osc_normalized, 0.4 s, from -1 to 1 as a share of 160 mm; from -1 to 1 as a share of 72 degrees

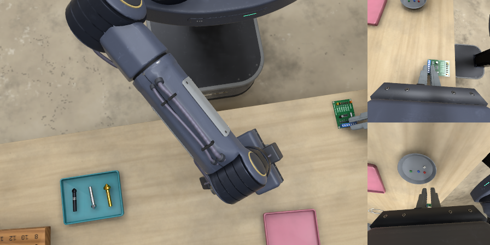R 560 -2 52, -16 46 -87, -95 -31 1, 9. L 523 220 22, 0 -56 -83, -100 1 0, 7. Camera 592 -191 777, -17 3 -99, 15 99 1

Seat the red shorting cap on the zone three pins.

[0.083, -0.152, -0.063, 0.105, 0.064, 0.364, 0.82, 0.002, -0.004, 0.000, 0.000, 0.000, 0.000, 1.00]
